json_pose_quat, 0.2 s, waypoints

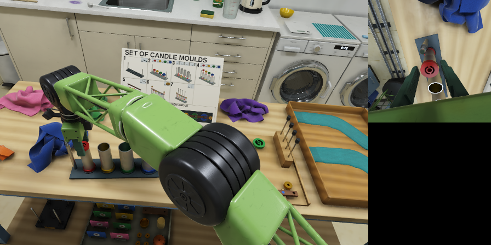R 1081 346 122, 0 0 -100, 91 -40 0, 50. Base. Camera 475 374 760, 60 -41 -68, -50 -86 8
{"arm": {"position": [1.081, 0.346, 0.122], "rotation": [0.001, 0.838, 0.546, 0.001], "gripper": 0.050}, "base": [0.000, 0.000, 0.000]}

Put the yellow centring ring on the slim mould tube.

{"arm": {"rotation": [0.001, 0.838, 0.545, 0.001]}}
